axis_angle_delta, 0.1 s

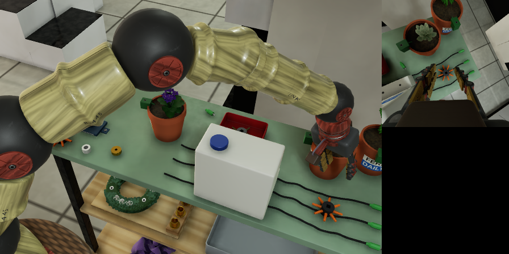R 652 -493 172, 30 -24 -92, -28 -95 15, 52. Base. Camera -65 -453 914, 62 34 -70, 49 -87 1

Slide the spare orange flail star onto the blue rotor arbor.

position: -0.6 -0.9 -3.8; rotation: 0.62 0.79 0.00 9.0
base: 0.0 0.0 0.0
